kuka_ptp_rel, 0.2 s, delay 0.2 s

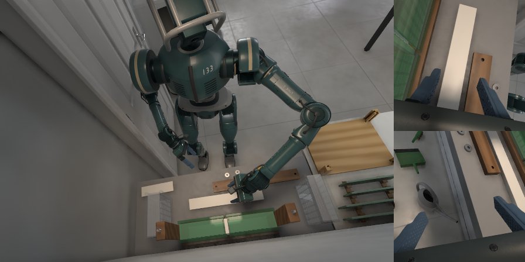R joints -27 18 -18 121 -145 50 -91, 293 -73 46, 42 60 -68, 83 5 56, 110. L joints 79 43 -108 89 -75 41 -47, 487 131 116, 7 -49 -87, -99 -15 1, 62. Torso joints 488. Base. Camera 676 128 1076, -47 -16 -87, -4 99 -16

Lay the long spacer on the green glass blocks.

R: PTP_REL {A1 0.07, A2 -0.03, A3 -0.01, A4 -0.03, A5 -0.02, A6 0.06, A7 0.03}
L: PTP_REL {A1 0.03, A2 0.00, A3 -0.16, A4 0.12, A5 -0.27, A6 -0.11, A7 0.06}
